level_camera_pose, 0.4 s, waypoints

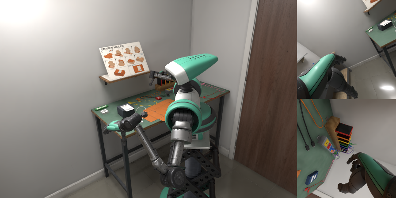R 168 706 1990, 91 41 11, -13 1 99, 47, tips 15 4 123, 15 89 124, 7 44 74, -10 41 65, -22 39 59. L -192 635 919, -20 96 18, 72 27 -64, 96, tips 15 12 123, 21 -106 124, 4 -106 125, -13 -107 122, -28 -104 102. Base. Camera 1763, -2 42 91, 100 4 0
R542676748591541511487501599047t500500500i500500500m500500500r500500500l500500500 L452659480480596518572527436096t500500500i500500500m500500500r500500500l500500500 B500500500

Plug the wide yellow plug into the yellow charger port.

R522685737568571517480496598047t500501500l501501500
